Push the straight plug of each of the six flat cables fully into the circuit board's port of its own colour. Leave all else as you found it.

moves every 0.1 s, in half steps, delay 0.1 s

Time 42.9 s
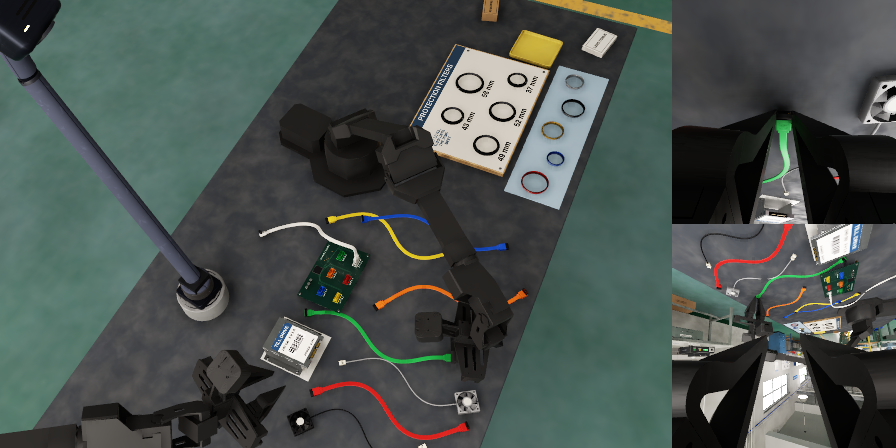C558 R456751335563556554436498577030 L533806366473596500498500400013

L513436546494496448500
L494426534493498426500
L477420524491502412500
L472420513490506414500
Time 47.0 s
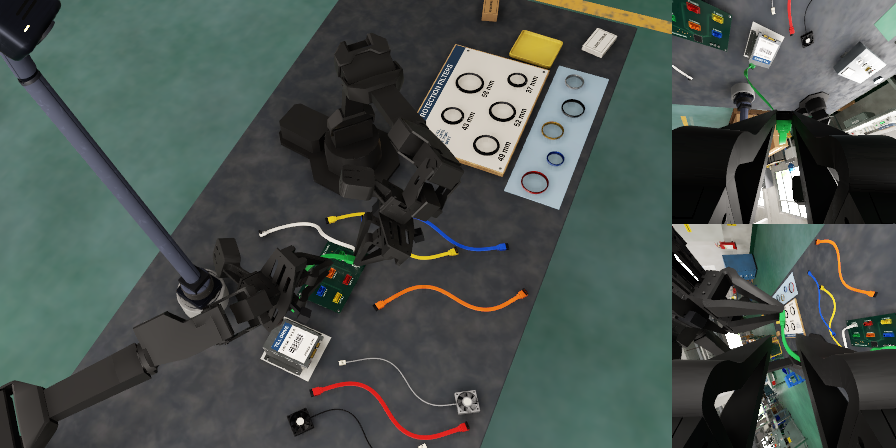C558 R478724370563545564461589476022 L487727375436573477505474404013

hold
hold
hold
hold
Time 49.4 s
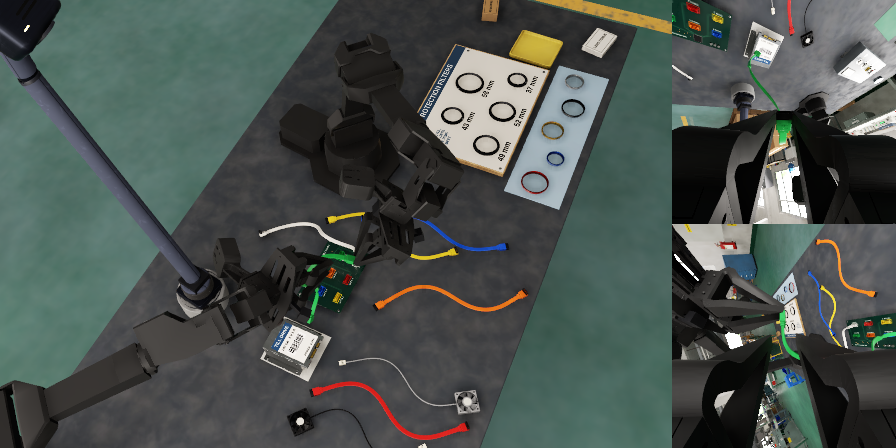C558 R478724370563545564461589476022 L488727375436573477505474404013

hold
hold
hold
hold
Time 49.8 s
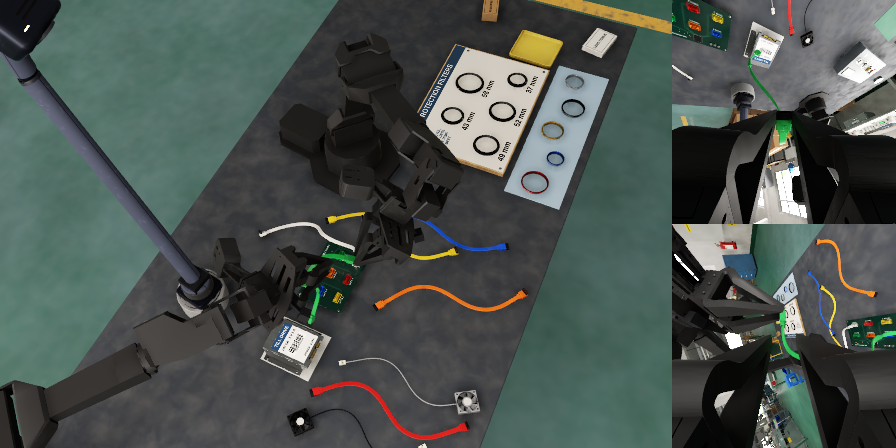C558 R478724370563545564461589476022 L488727375436573477505474404013

hold
R504484509501500498500
R508488517500500502500
R517492527501500504500
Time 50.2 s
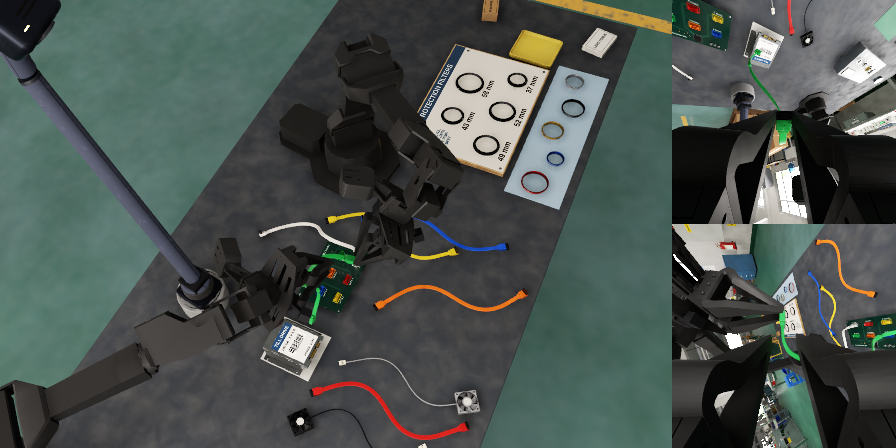C558 R478724370563545563460589476022 L488727375436573477505474404013

R520494530501500504500
R521494526
R519490518
R515486511
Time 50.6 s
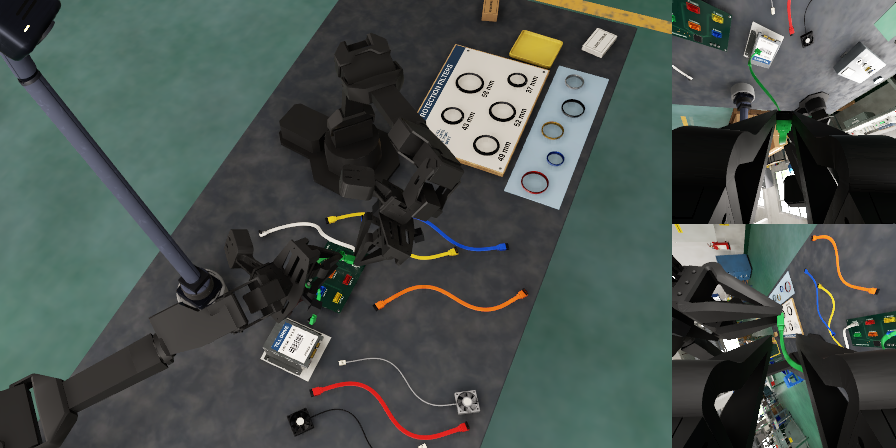C558 R481727374561548563457587475022 L488727375436573477505474404013

R510482506
hold
hold
hold
hold
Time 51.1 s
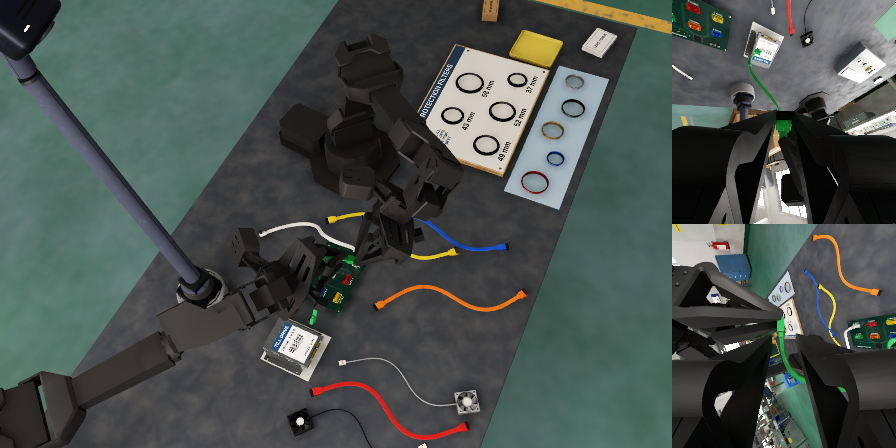C558 R483728375561548563457587475022 L488727375436573477505474404013

hold
R507478496501502498500
R513478493500502498500
R515480492
R515480492501502498496
hold
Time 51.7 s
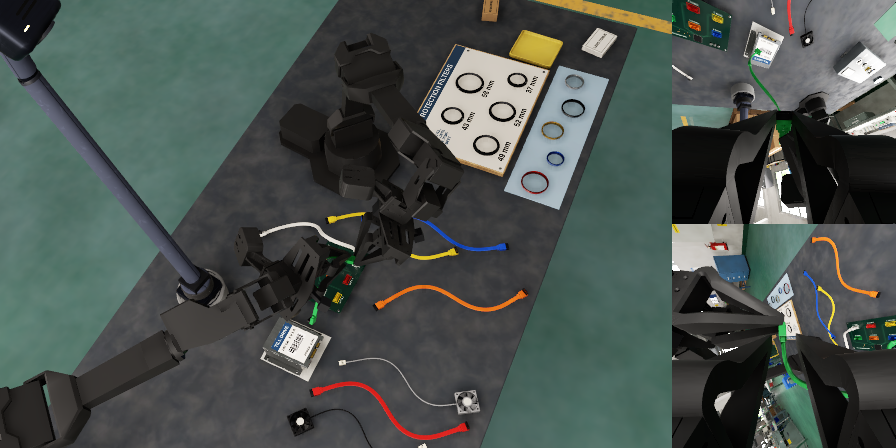C558 R485728375561550562456586474019 L488727375436573477505474404013

hold
hold
R502476500503502497483
hold
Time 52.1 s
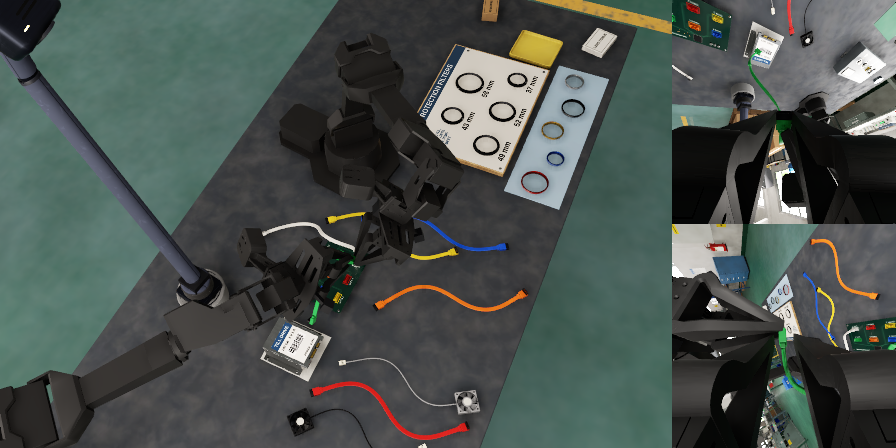C558 R485728374561550562456586474013 L488727375436573477505474404013

hold
hold
hold
hold
L500486502496500501516
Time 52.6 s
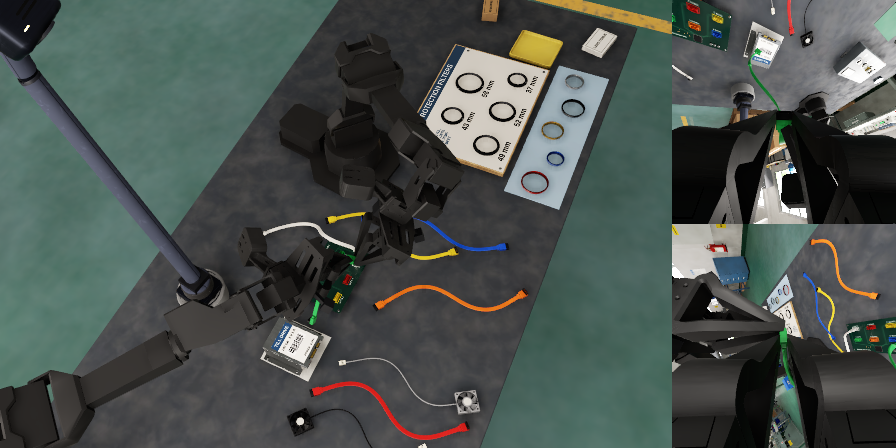C558 R486728375561550562455586475006 L488727375436573477505474404013

hold
hold
hold
L503482503
L512472507
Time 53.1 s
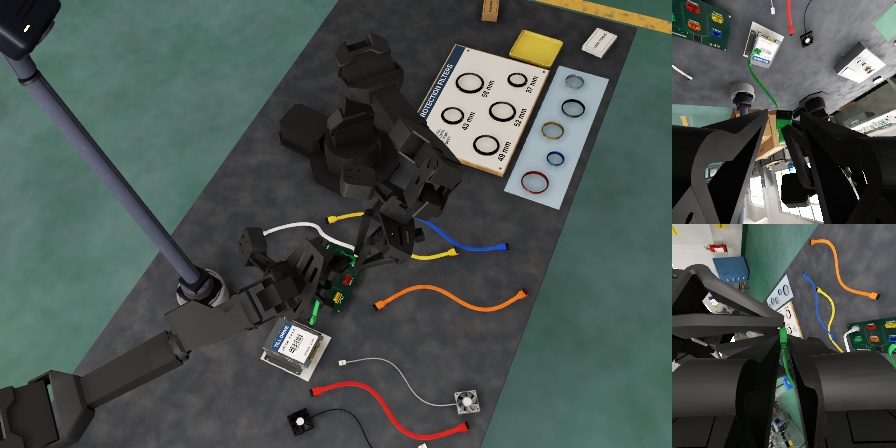C558 R486728374561550562455586475006 L488727375435573477505474404029

R488474503506504501500 L525454517496498501500
R468468512513510513500 L536436529494494499500
R444472524523520529500 L540442540493484504500
R416480536531530546500 L538466548494470510500
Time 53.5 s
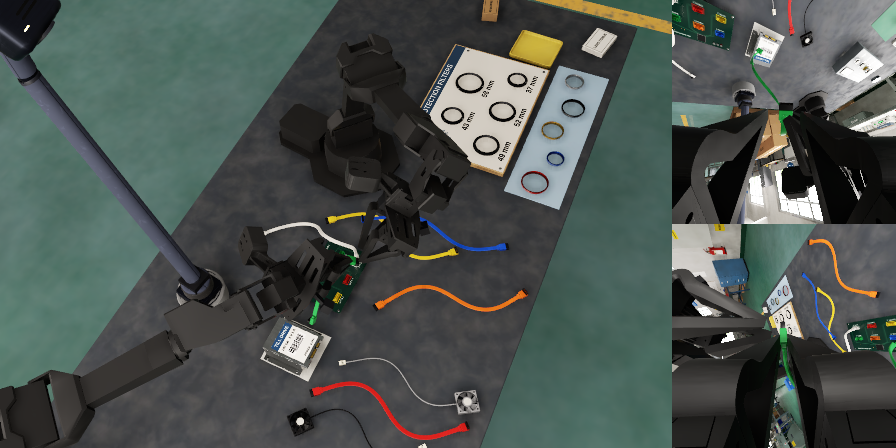C558 R485729375561551561452585478006 L491723377435572476506474404029

R400484544536536555500 L533494562496452517500
R394496546537540561500 L532524575497436523500
R395504543538542565500 L533550587498422527500
R401510540538542565500 L538568598501414531500
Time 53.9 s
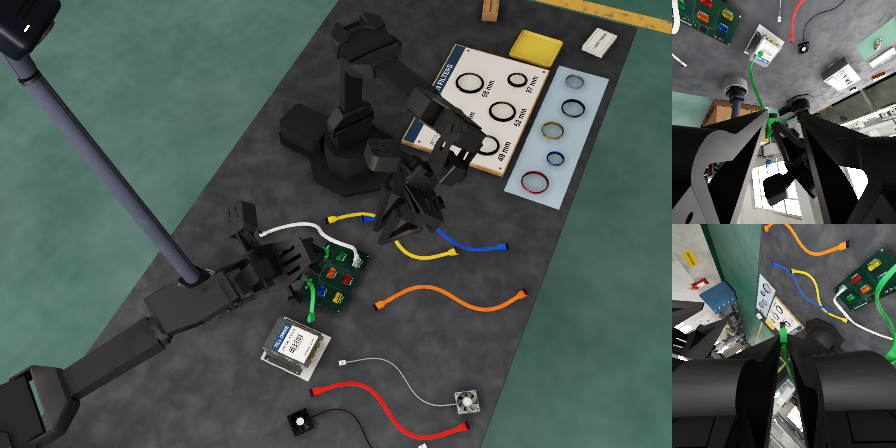C558 R471734383553561559421560509006 L498725386437566460534477409029

R408516538535540562500 L541578603502408533500
R420528537533534554500 L543584603502404534500
R443552538527528543500 L541580593502410533500
R472584539520520532500 L533568577500422527500
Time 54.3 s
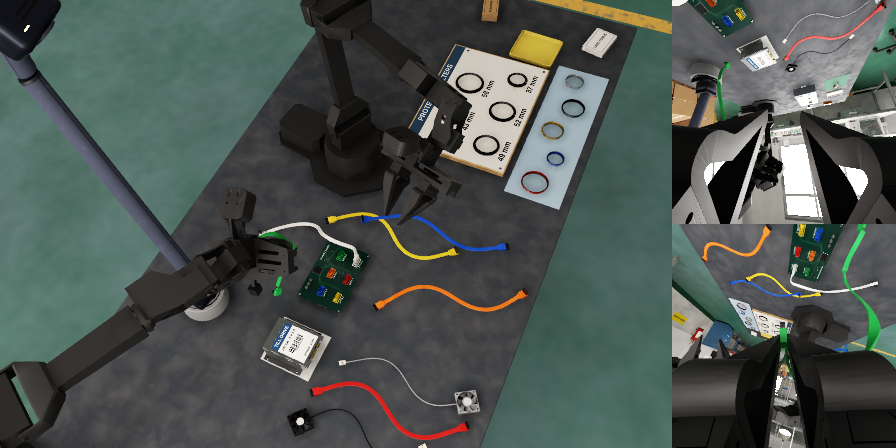C558 R458743389542569559410523537006 L505739403453558433577490438029

R506602542515512521500 L524552558499440521500
R540616546510508516500 L516534539499458513500
R559610550511506514500 L510518524498474509500
R573598555511504512500 L505506513
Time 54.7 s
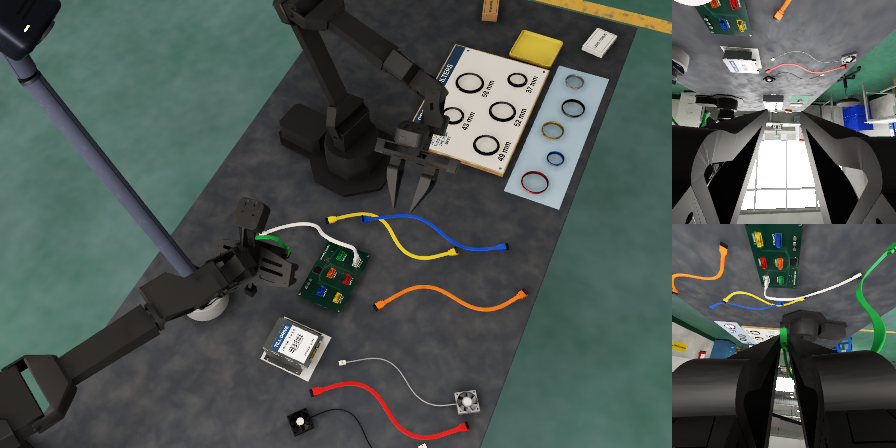C558 R458761396536571561411508544006 L509749412471555422594501466029

R575582554512502507500 L501496506496492501500
R569580549512502505500 L500492502
R554576545511500504500
R536570541
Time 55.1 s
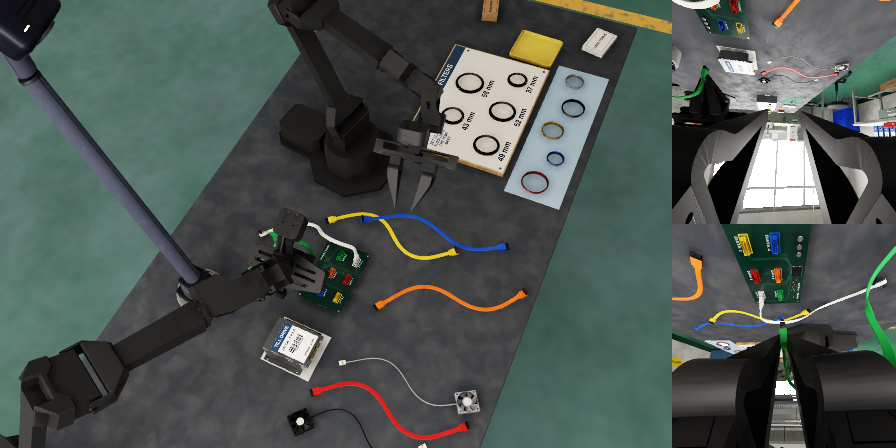C558 R468779404532571563411500545006 L510750413473554421595503469029

R526556539
R524540542506502499500
R527522551
R529506561
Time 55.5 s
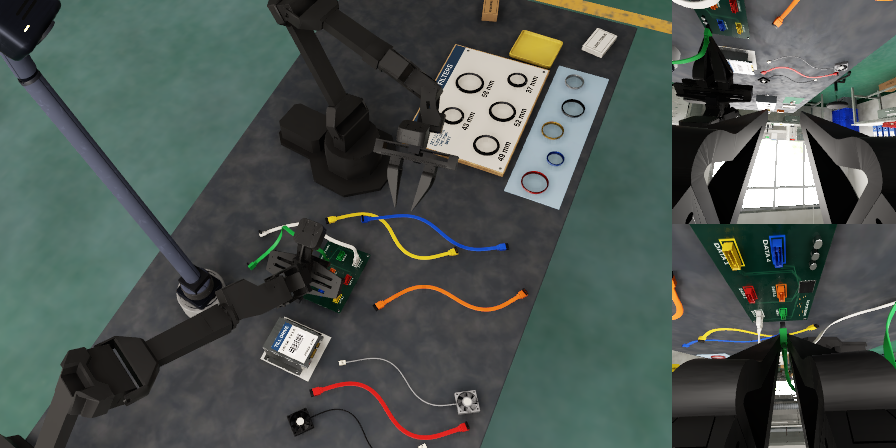C558 R472792409530570564411497545006 L510750413473554421595503470029

R529494561503498497500
R526484556
R521480544
R516476531
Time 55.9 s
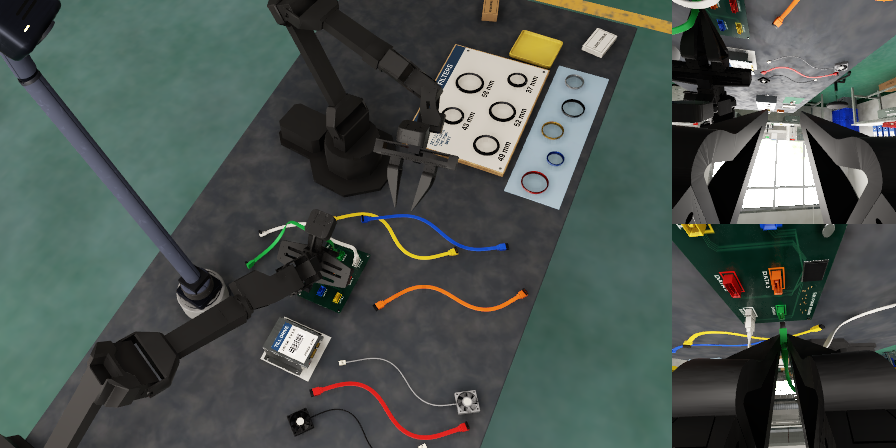C558 R476796417530570565411496545006 L510750413473554421595503470029

R511474520
R508474515
R505474511503500495500
hold
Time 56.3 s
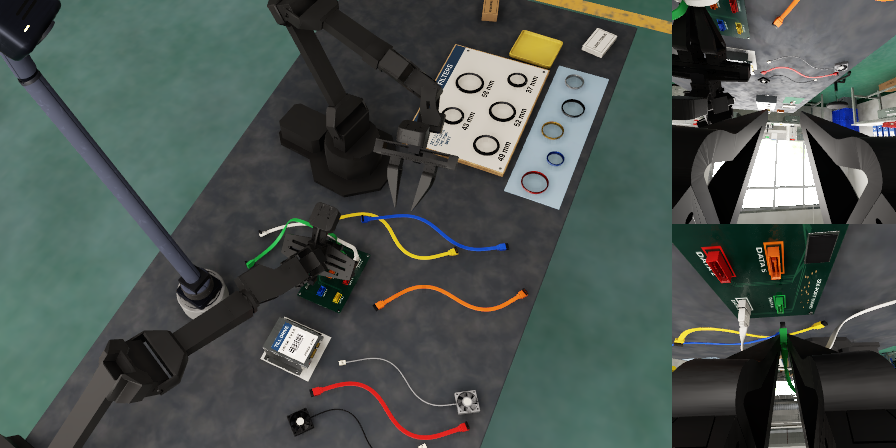C558 R477796420530571564411497545006 L510750413473554421595503470029

hold
hold
hold
R507488503
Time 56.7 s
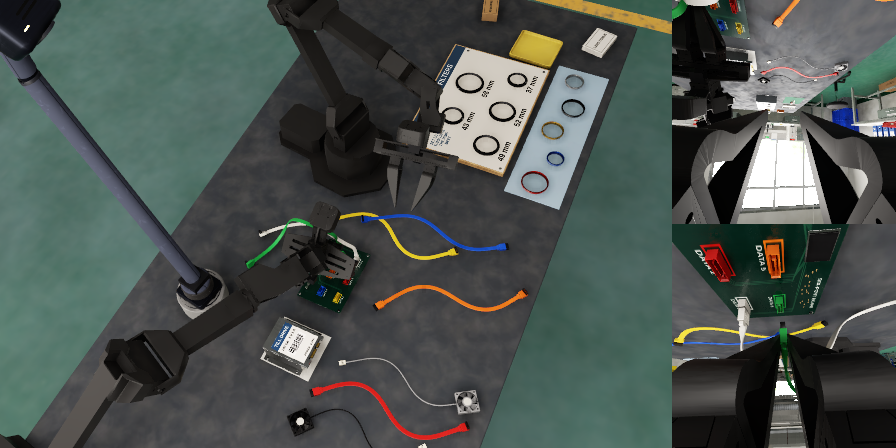C558 R477796420530571564411497545006 L510750413473554421595503470029

R510500500505498497500
R510508498
R509508496
R510500498
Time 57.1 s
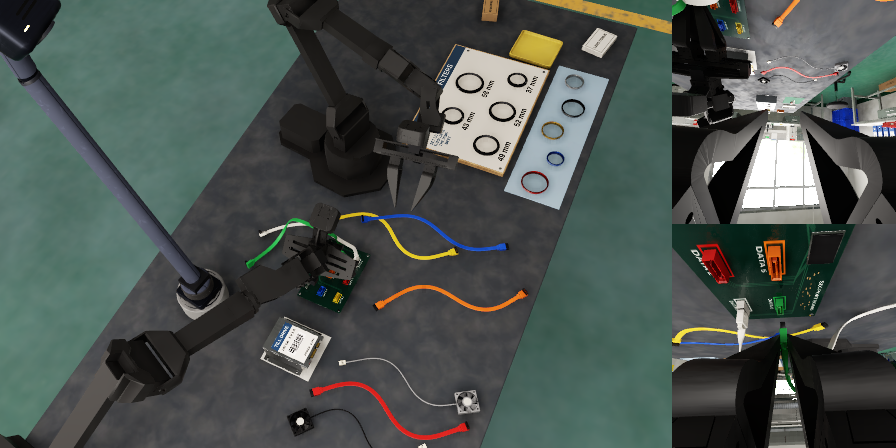C558 R477798420529570565410497543006 L510750413473554421595503470029

hold
R505486503503500497500
R505482503
hold
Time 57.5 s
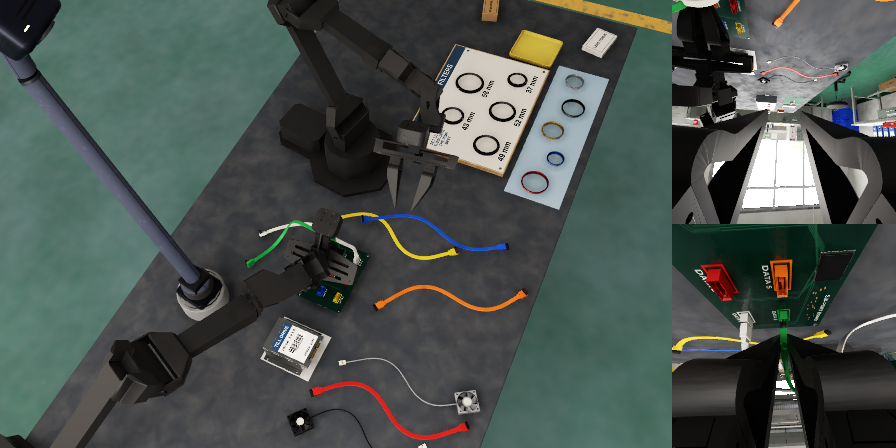C558 R478800419529570565410497544006 L510750413473554421595503470029

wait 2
R503478505
R500474508503500495500
R500472508
hold
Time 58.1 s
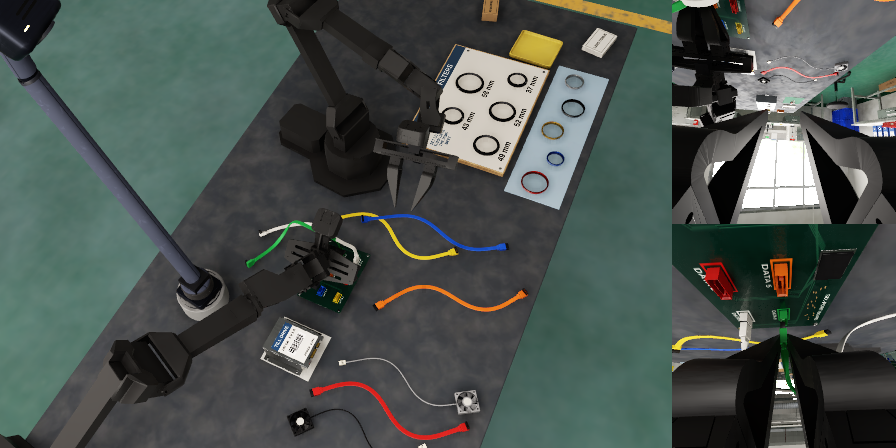C558 R478800420529570565410497543006 L510750413473554421595503470029

R500472508
R502472508503500497500
hold
hold
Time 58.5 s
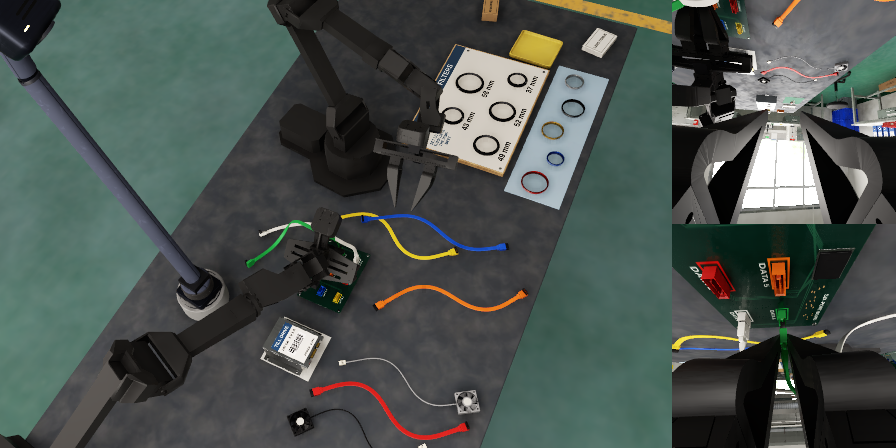C558 R477800420529570565410497543006 L510750413473554421595503470029

hold
hold
R501480504501500498500
R499488502500500498500
R499490502
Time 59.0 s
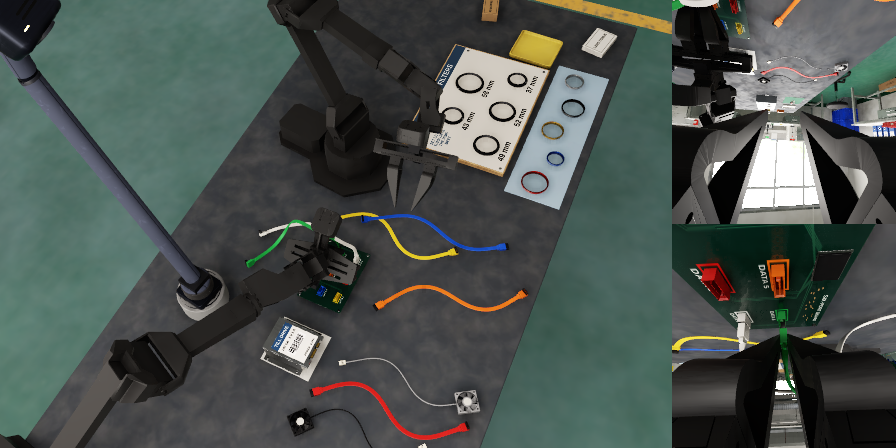C558 R477800420529570565410497544006 L510750413473554421595503470029

R499492504501500498500
R497500503502500500500
R494512499499498502500
R489530496495498505500
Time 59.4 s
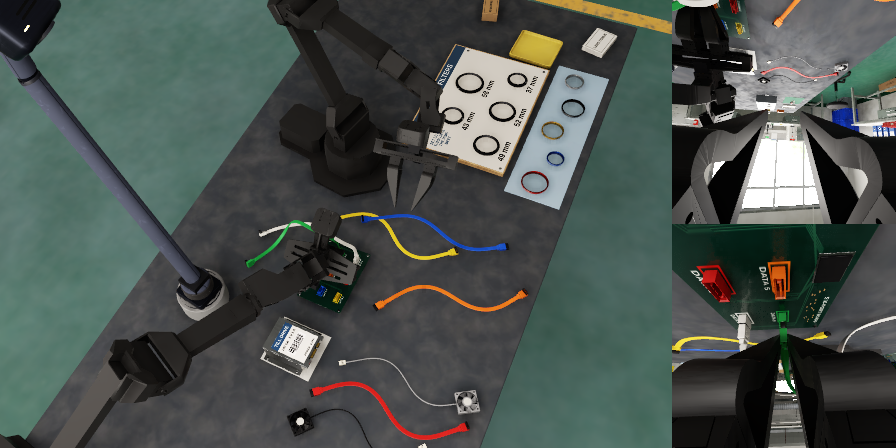C558 R477801420530570565410498544006 L510750413473554421595503470029

R486550493492498508500
R481570488490498511500
R474590486487496513500
R471598482485496516500
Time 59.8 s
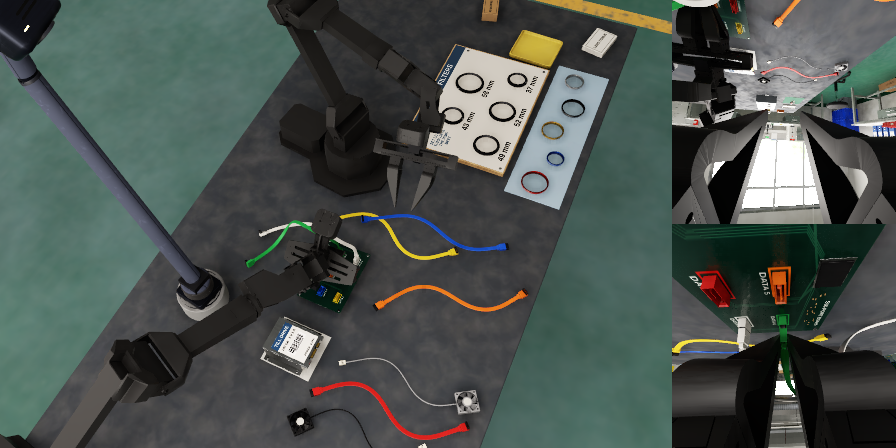C558 R478802419529570565410497544006 L510750413473554421595503470029

R469606481483496516500
R467604481
hold
hold
hold
hold
R468604479
R470608478
R465624473480496519500
R460638470478496522500
R463622474480496519500
R468602477481496517500
R468598477483496516500
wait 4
R477566483486498511500
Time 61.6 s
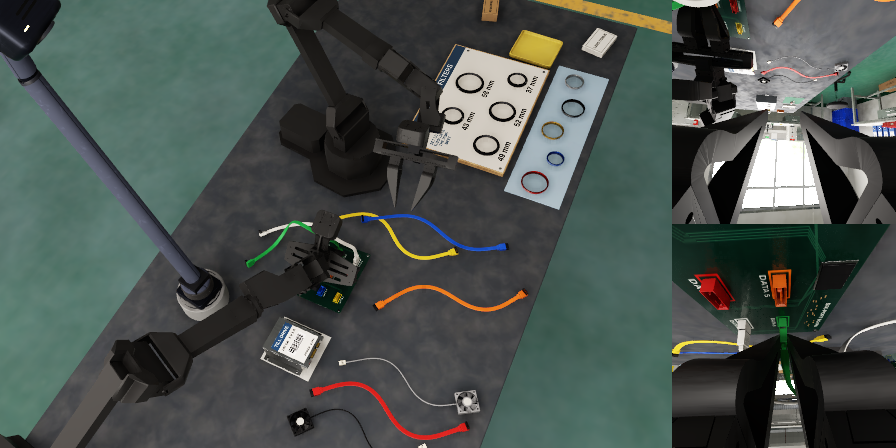C558 R477802420529570565410497544006 L510751413473554421595503470029

R487536487492498508500
R492510492497500505500
R497490497500500500500
R499484496
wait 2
R493510497493498504500
R487536497486498510500
R482558492480496513500
R477576489475496516500
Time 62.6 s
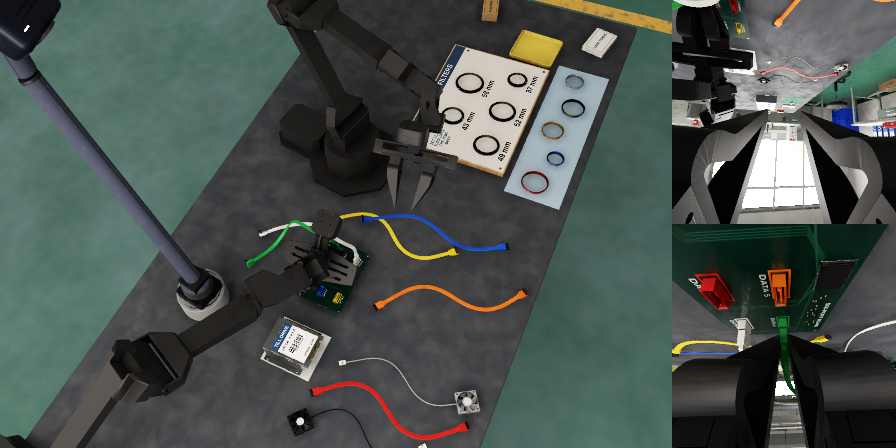C558 R477802420529571564410497544006 L510751413473554421595503470029

R472588484474494519500
R471598480474494519500
R469600481476496518500
hold
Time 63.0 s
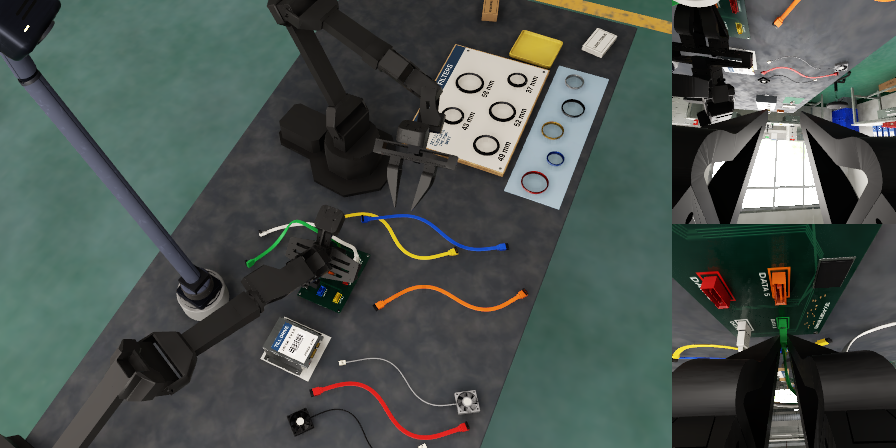C558 R478802420527575560410497544006 L510751413473554421595503470029

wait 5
R480562486488496511500
R489526490493498506500
R494502493499498502500
R500482498502498500500
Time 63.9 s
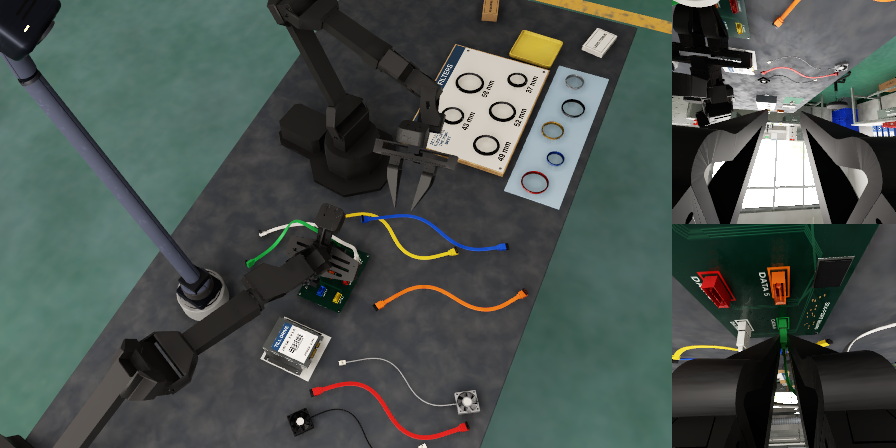C558 R478802420527576559410497544006 L510751413473554421595503470029

R500474500501500498500
R502468501501500496500
hold
hold
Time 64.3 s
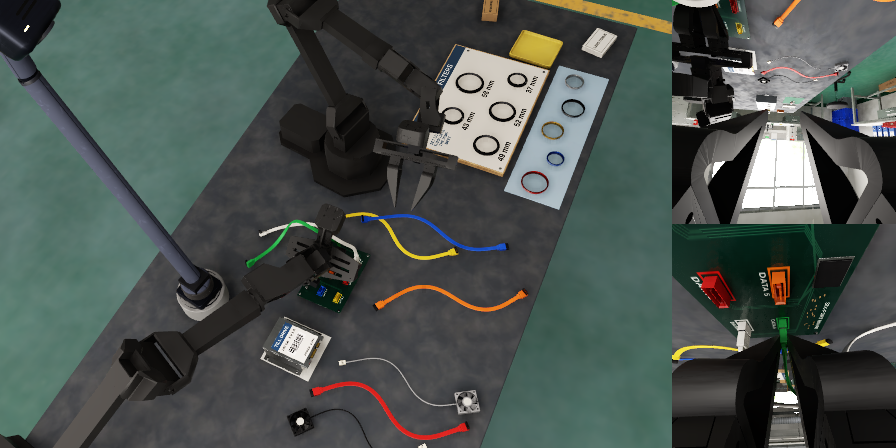C558 R477802420527576559410497544006 L510751413473554421595503470029

R502468501503500497514 L497496495509496512500
L491506490524494525500
L485518481545488541500
L480530476561484547500
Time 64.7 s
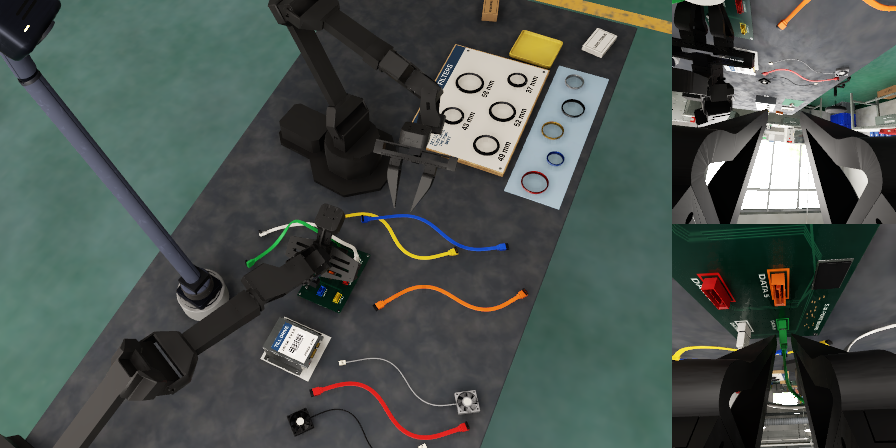C558 R477803420527576559410497544018 L509751413472557423596511473029

L477536475571476547500
R504460501 L477540473576470544500
R503438495507500494500 L479542472578466533500
R501410487508500492500 L479542472580460524500
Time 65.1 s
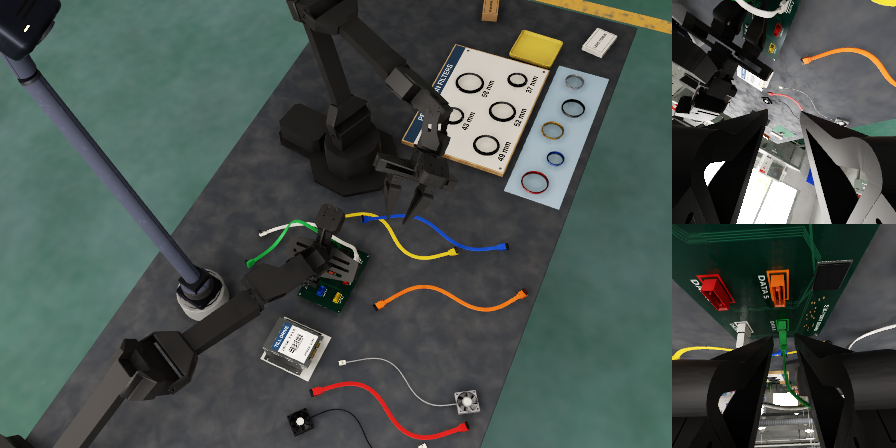C558 R477803419526577559410497544020 L505759409461575447587548503029

R497380472510502489500 L481542472577456514500
R496356456511504487507 L481542472578452506500
R488358431513508487500 L483542471573448497500
R483366410513512487500 L483542471571444487500
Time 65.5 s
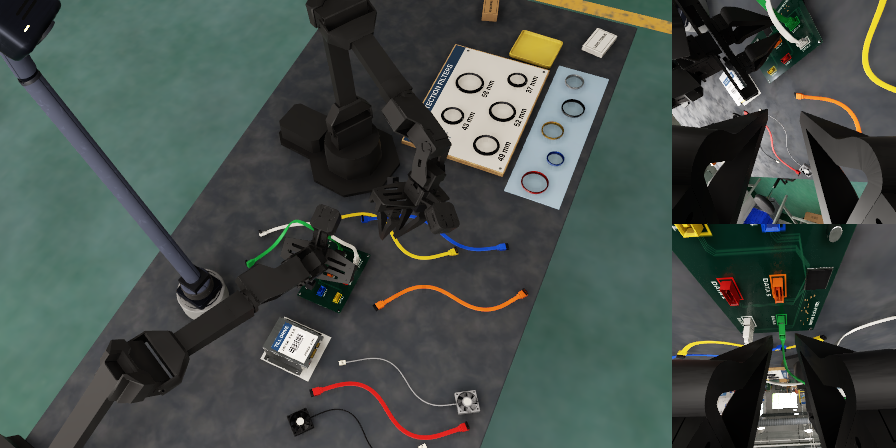C558 R475795414527576559410497544027 L501768406462589475574546550029

R479374384515518486500 L483542471564440476500
R476378364515522486500 L482540469558438468500
R471384351515524486500 L482540469552436461500
R467388345515526486500 L482540467545434454500
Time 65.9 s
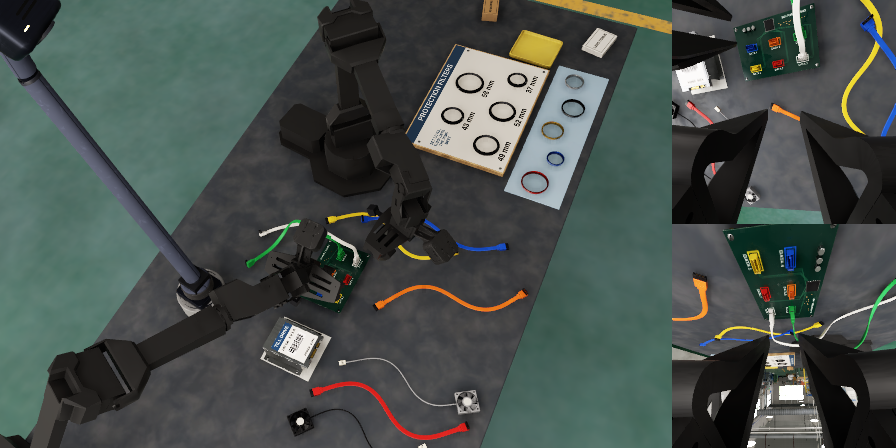C558 R471783399534573560413499550027 L498775402475597498554516582029

R465394346517526486500 L484540469537432446500
R462398349517526486500 L484538469529432440500
R462402349515524486500 L484536469519432434500
R460404349515526486500 L486534466510434430500
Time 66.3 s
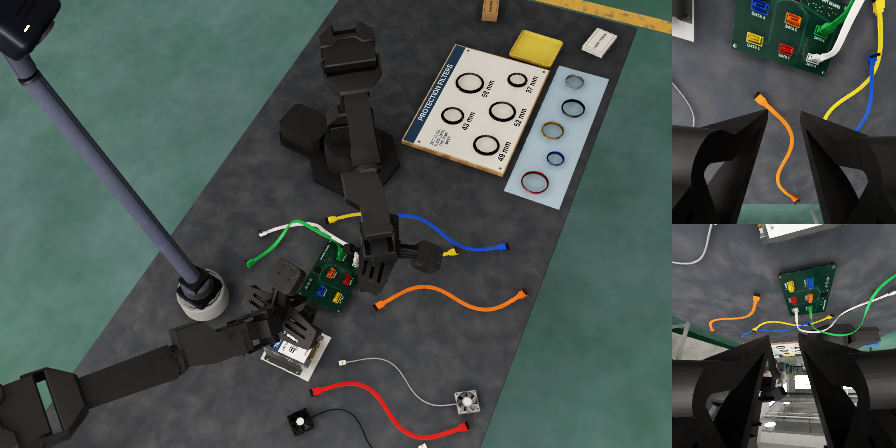C558 R466771374545567559421499561027 L495783398499598517515483597029

R459406352515524486500 L486532466501436428500
R458410360514524489500 L486530466493440428500
R463422377512520489500 L489526470487448435500
R466434401510516491500 L492520473485460444500
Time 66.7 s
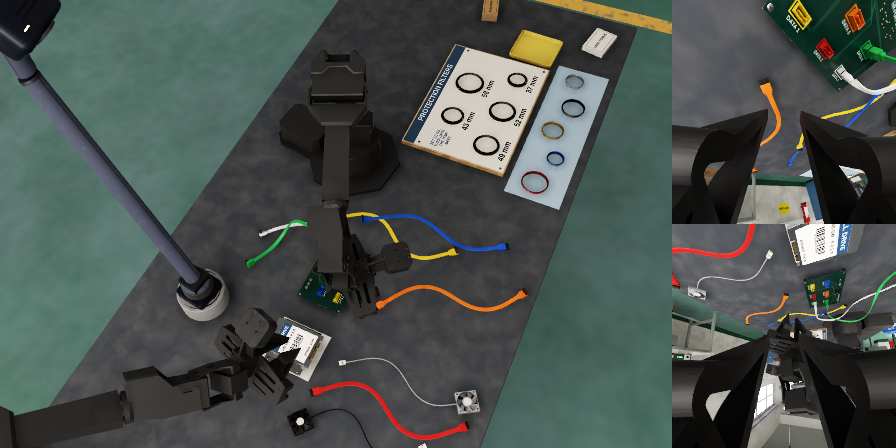C558 R459758348557560556431499572027 L492791394531591529463484592029

R475450430508510492500 L496510476486474460500
R481460455506508492500 L498504482489484472500
R488470476 L501496485
R491476490503502495500
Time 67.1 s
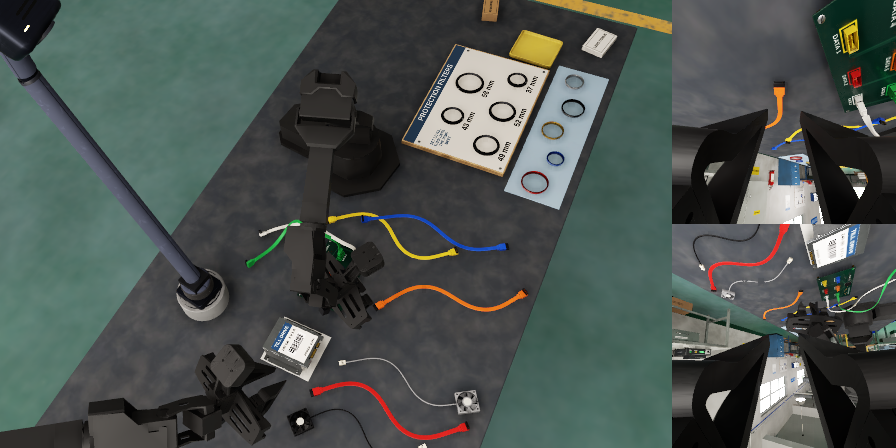C558 R456753337562557554435498576027 L491795392545584530448498585029

R495478495 L500490490495500497500
hold
hold
hold
L505508497498500499500
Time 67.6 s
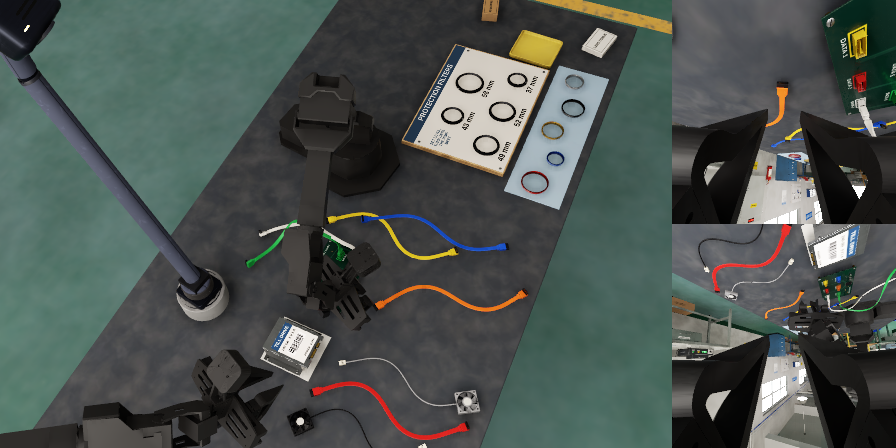C558 R456753335562557554436497576027 L492795391548583530446500584029

L511526502
L518544506498498499500
L522554507
L522550505
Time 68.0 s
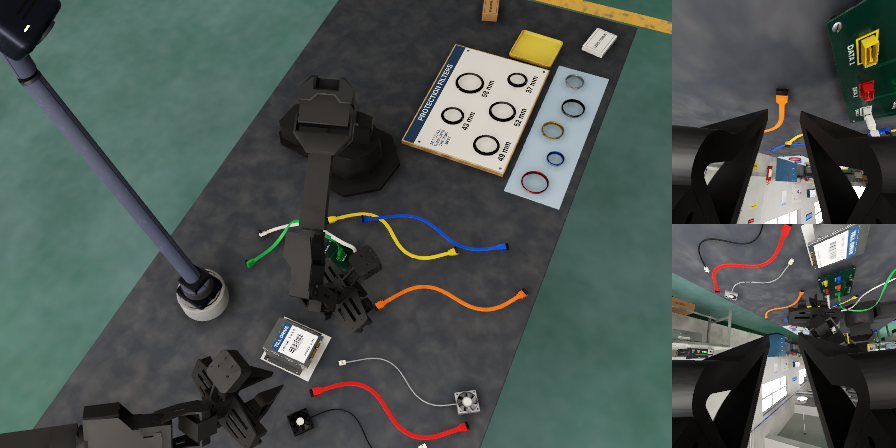C558 R456753335562557554436497576027 L493801392548583530446501584029

L517540502498498500500
L511526502498498500500
L508514500
L506506499
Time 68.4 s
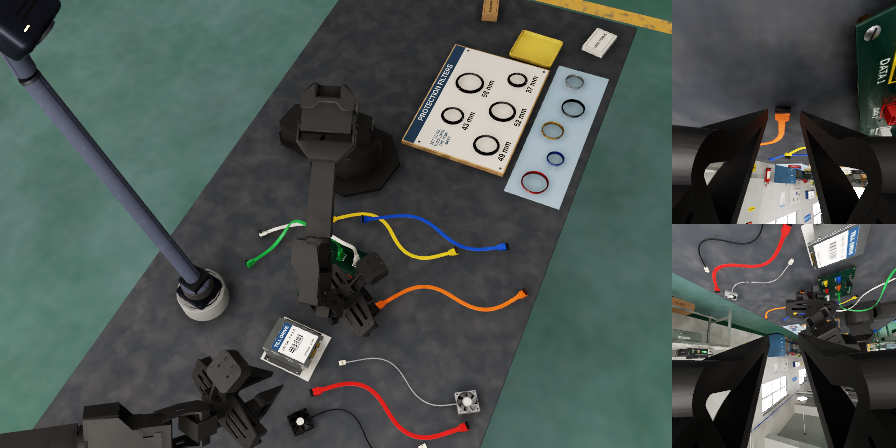C558 R455753335562557554436497576027 L495807393547583530445501584029

hold
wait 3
L504500499500500498500
L506504501500500498494
hold
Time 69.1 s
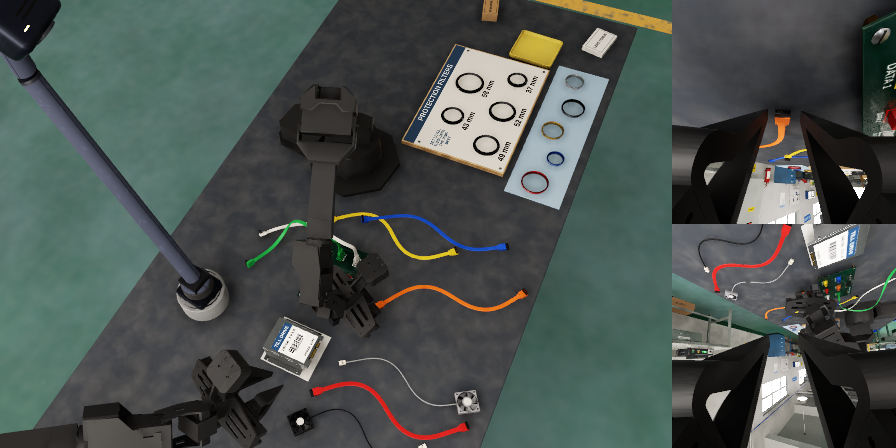C558 R455753335562557554436497576027 L495808393547583530446500584027

L508504500
hold
L508504500498498499475
hold
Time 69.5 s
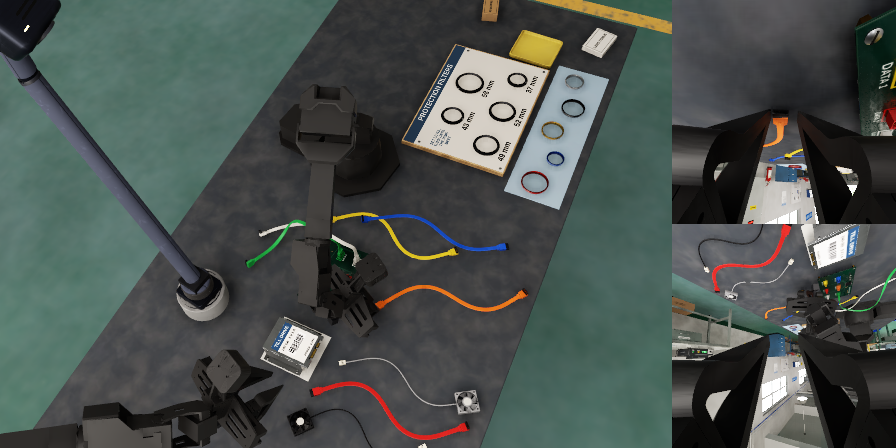C558 R455753335562557554436497576027 L495808393548582530446500584021

L510504498
hold
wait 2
L509480502495498503500
L509454504492498510500
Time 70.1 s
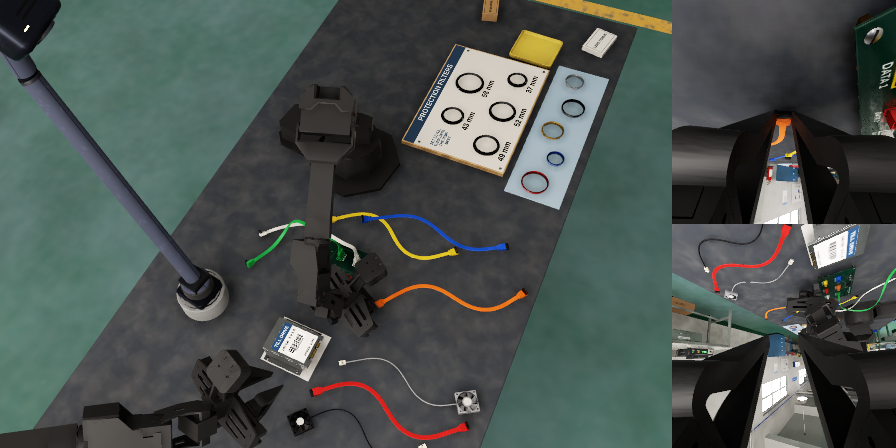C558 R455753335562557554436497576027 L495808393548582530447501585013

L515434505482498527500
L523418501469498544500
L527418502456496564500
L530424505448496574500
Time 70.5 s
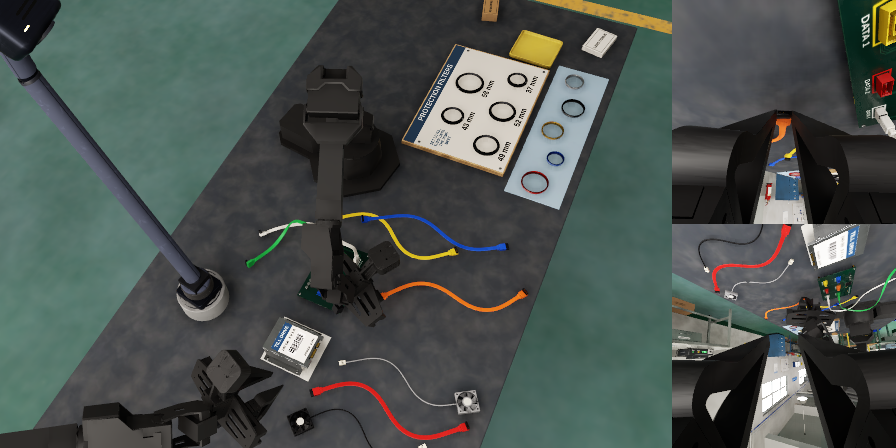C558 R455753335562557554436497576027 L497800395530593522447497585013

L528432504447494572500
L523440501453494561500
L514452497461494542500
L507460494470496528500
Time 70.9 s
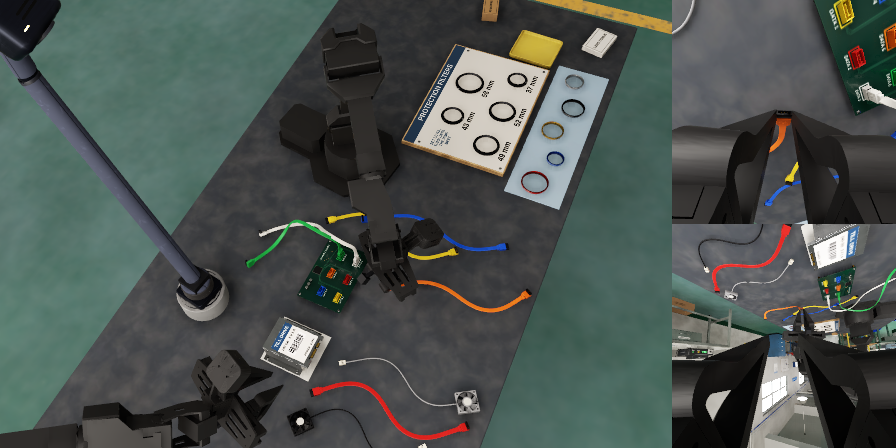C558 R455753335562557554436497576027 L502793396497600501447498585013

L503468493479496515500
hold
hold
hold
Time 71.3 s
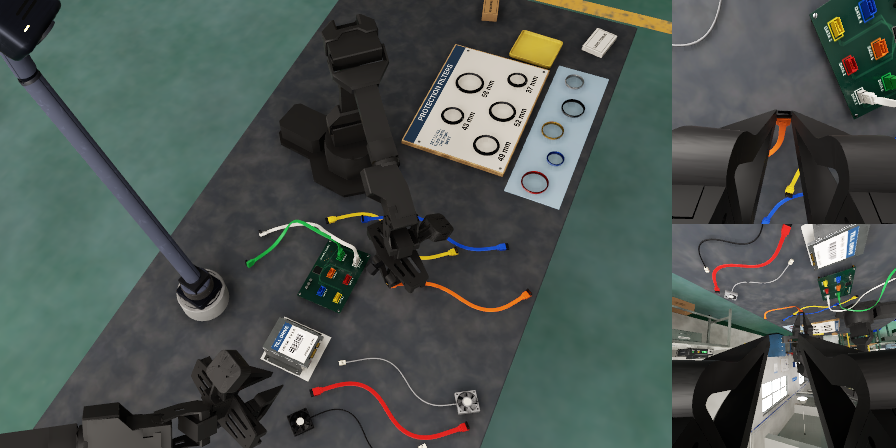C558 R455753335562557554436497576027 L502791396488599493445499584013

hold
L518456490485514495500
L537426483473530492500
L561390479461550485500
